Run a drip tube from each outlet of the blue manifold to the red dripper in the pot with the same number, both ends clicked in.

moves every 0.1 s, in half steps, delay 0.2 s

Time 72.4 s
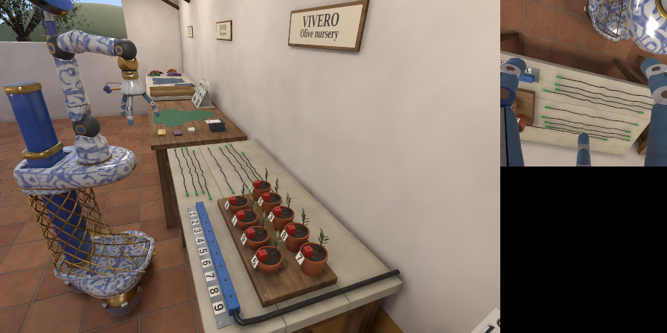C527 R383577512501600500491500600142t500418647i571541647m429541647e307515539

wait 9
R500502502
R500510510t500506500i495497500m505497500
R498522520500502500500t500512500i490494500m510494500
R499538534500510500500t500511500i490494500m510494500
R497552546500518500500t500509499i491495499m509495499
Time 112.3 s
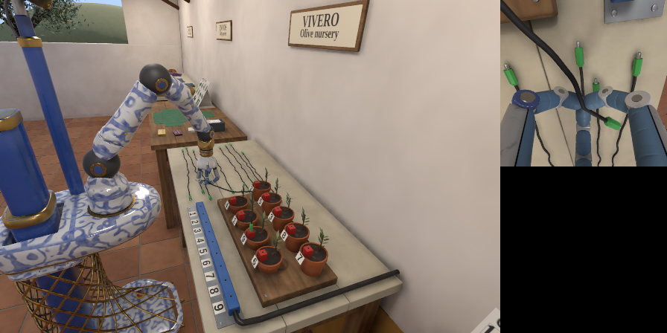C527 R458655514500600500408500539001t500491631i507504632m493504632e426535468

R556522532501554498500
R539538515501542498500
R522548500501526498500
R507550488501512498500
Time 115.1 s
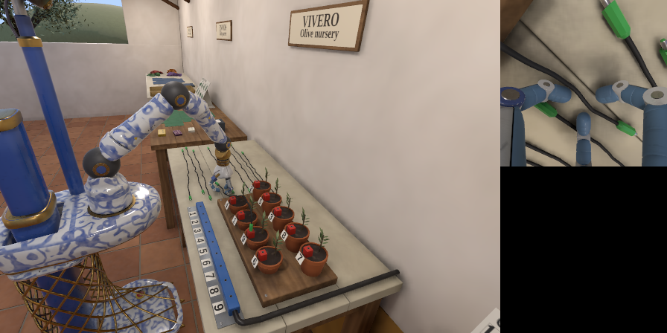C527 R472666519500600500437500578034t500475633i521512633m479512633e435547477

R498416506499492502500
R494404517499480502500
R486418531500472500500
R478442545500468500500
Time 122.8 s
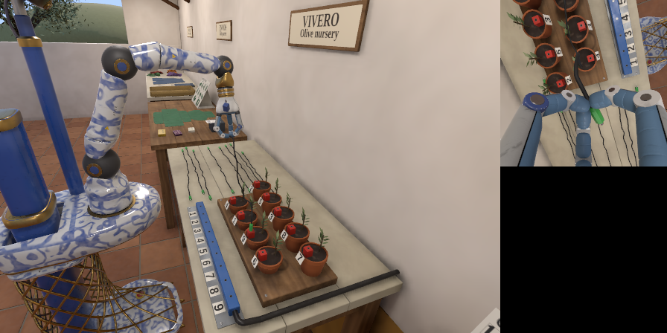C527 R485582472515596477413524543001t500500631i512509632m491505630e403520451

R528484382483502489500
R528490380483500489500
R528490380483500489500
R528492380485502490500
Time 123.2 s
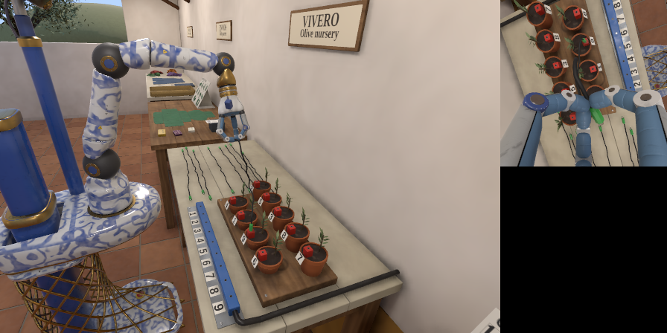C527 R492578446522591465416536540001t500500631i512509632m491505630e399518448

R528494382485502490500
R528494380483502489500
R528494380483502489500
R530494381483502489500
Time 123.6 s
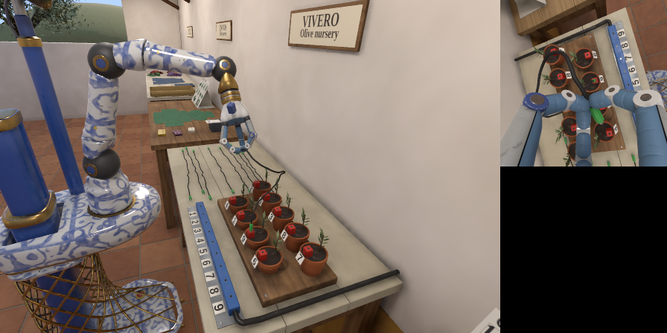C527 R498576419528584454419546536001t500500631i511509632m491505630e400519444

R530494383483500489500
R528500382483500489500
R526512381483502489500
R521536388483502489500
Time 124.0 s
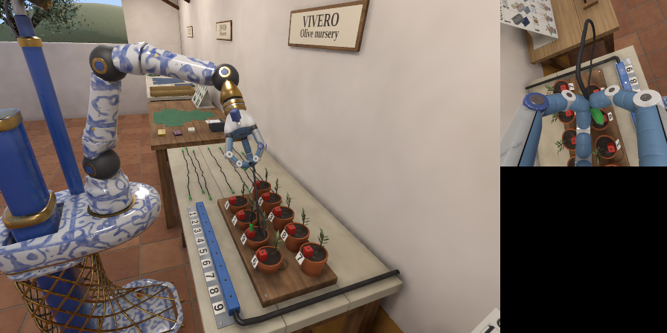C527 R504574392533576444423556531001t500500631i511509632m491505630e404520440

R514562401483500489500
R503590424481500488500
R495610451483500487500
R488620474485500490500
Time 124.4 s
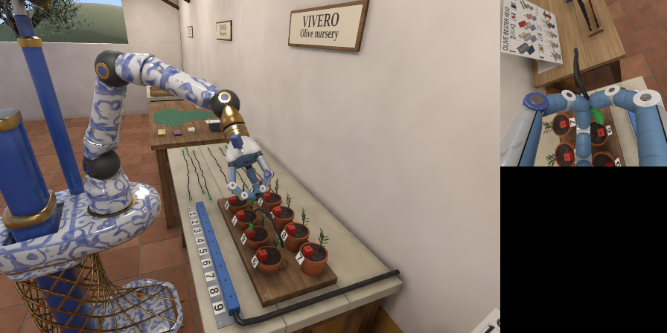C527 R506587369537565434428565524001t500500631i511509632m491505630e410523435

R483626487486500491500e548526508
R484628492488500491500e559534503
R482624491489500494500e564542494
R484620492493500497500t500510493i487490490m511494492e565548482
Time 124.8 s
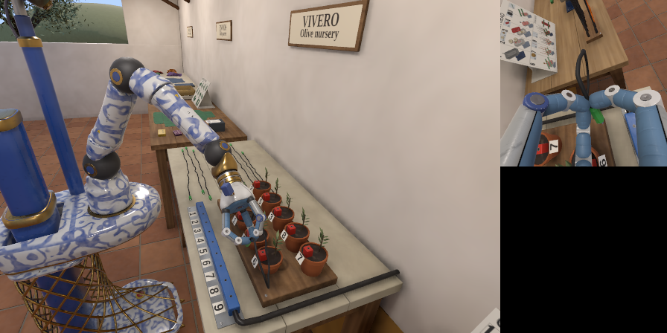C527 R503617364541555427433572517001t500500631i511509632m491505630e420529436

R484614492495500496500t500507496i491492494m507496496
R488598493t500505497i494494496m504498497
R493578495i493494495m505497497
R496554499
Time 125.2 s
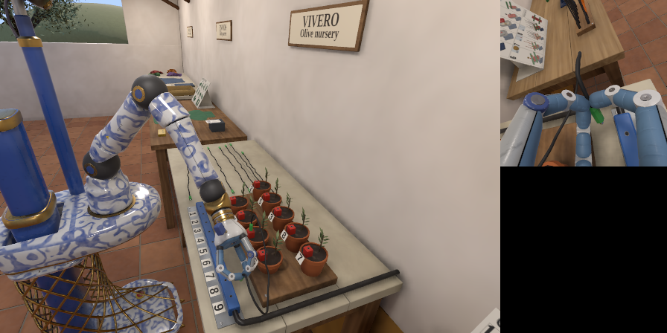C527 R500639362542552425435574515002t500500632i512509632m490505631e434540431

R498536499
R500518500
R500504500
hold
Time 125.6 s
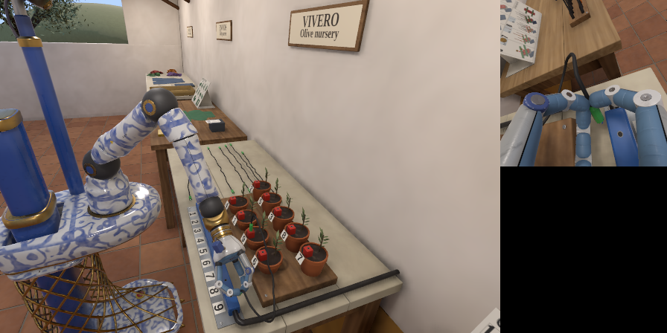C527 R500648362542552425435574515002t500500632i512509633m490505631e438545429

hold
R500500500
R497500501t500507495i491493494m507496496
R487504506t500510492i487490490m511494492
R475510510
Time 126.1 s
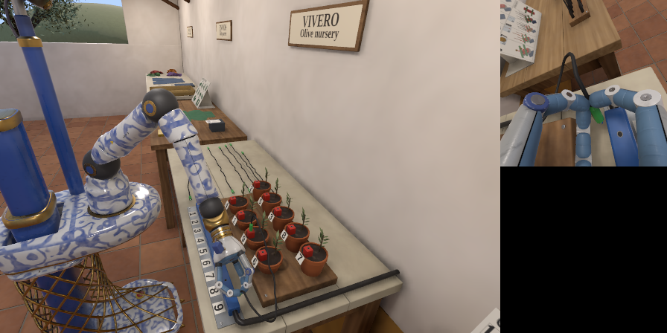C527 R499648362542552425435574515002t500500632i512509633m490505631e438545429

R475516510
R483518506t500510492i487490490
R492520503m511494491
R499522502
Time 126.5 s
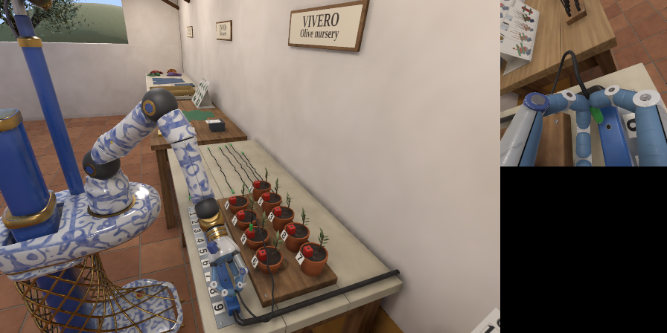C527 R495651364542552425435574515002t500500632i512509632m491505631e438546429

R499518502
R497516507t500512490i484488487m514492489
R494512515t500515488i481487484m516491486
R493510523t500517485i479487480m519490483
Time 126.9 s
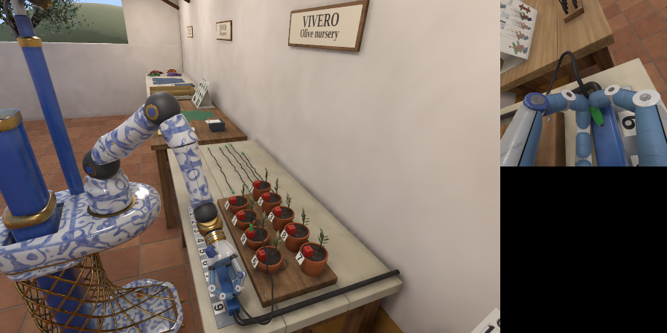C527 R494653363542551425435575515002t500499633i512508633m491505631e440548428

R492512527t500520483i477486477m521490480
R489518528t500522480i475485473m523489476
R493530523t500522479i474485472m524488474
R495538518m524488475
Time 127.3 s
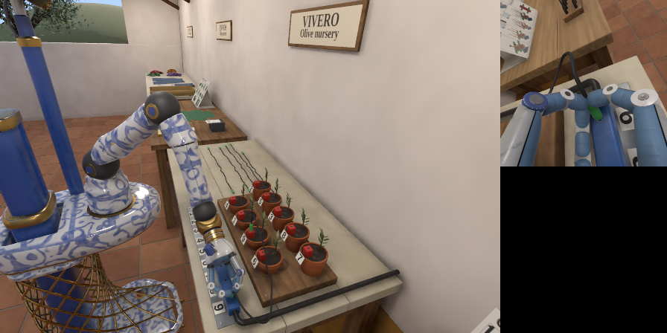C527 R493653366542551425435575514001t500498633i511506633m491503631e440547430

R495534507t500522480i474486473
R494532504
R497530501
R503530499
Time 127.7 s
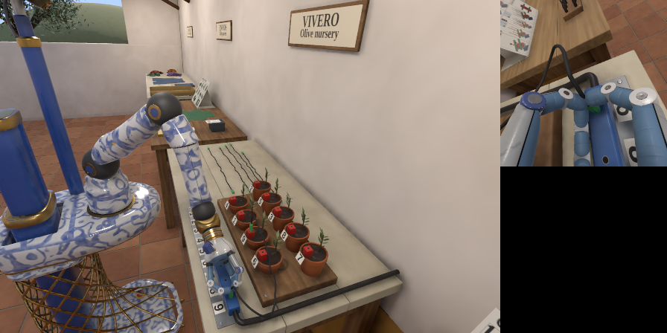C527 R492655368542550425436575514001t500496632i512503632m491501631e441548430

R501530503
R500530504t500524481i474488474
R500530506
hold
hold
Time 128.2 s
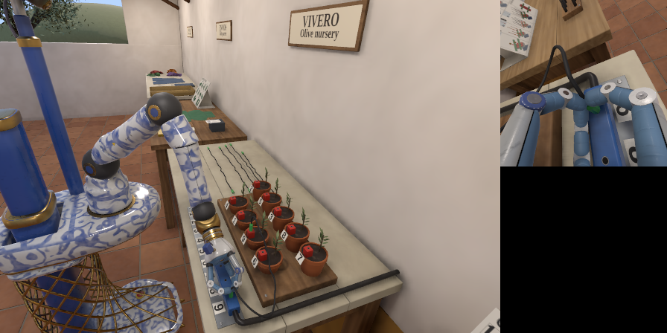C527 R492655368542550425435575514001t500496632i512503632m491501631e441548430

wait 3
R500508504
R500490504
R499490504
R499494504t500521482i475487475m522489476
Rt500520481i475485474m523488475
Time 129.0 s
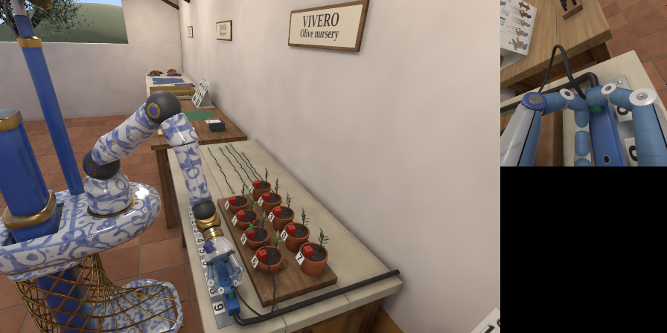C527 R493653368542552425434574515000t500499632i511506632m492504632e439546431

Rt500520480i474485473m524487474
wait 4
R499496504
hold
hold
R499504502
